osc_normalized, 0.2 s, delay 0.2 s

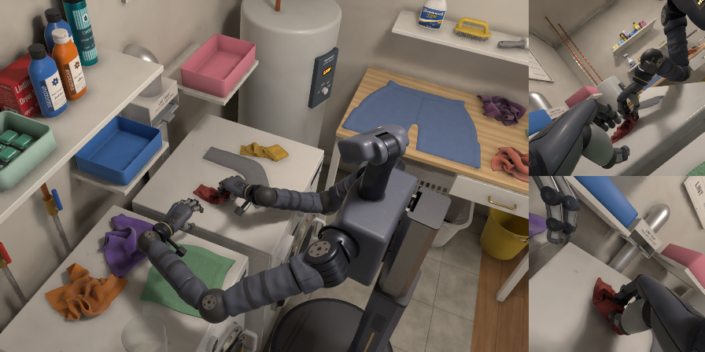R 569 -23 881, 45 -8 -89, 87 -16 46, 6, tips 15 38 124, 21 59 125, 4 59 125, -13 54 122, -27 56 109. L 573 147 924, -2 -67 -75, 2 75 -67, 41, tips 15 -19 124, 21 -75 126, 4 -75 126, -13 -75 122, -28 -78 110. Base. Camera -112 989 2224, 32 -63 -71, -86 -51 6

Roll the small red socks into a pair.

[-0.066, 0.017, 0.019, 0.023, 0.144, 0.036, 1.00, 0.000, 0.000, 0.000, 0.000, 0.000, 0.000, 0.000, 0.000, 0.000, 0.000, 0.000, 0.000, 0.000, 0.000, 0.000, 0.000, 0.000, 0.000, 0.000, 0.000, 0.000, 0.14, 0.000, 0.000, 0.000, 0.000, 0.000, 0.000, 0.000, 0.000, 0.000, 0.000, 0.000, 0.000, 0.000, 0.000, 0.000, 0.000, 0.000, 0.000]
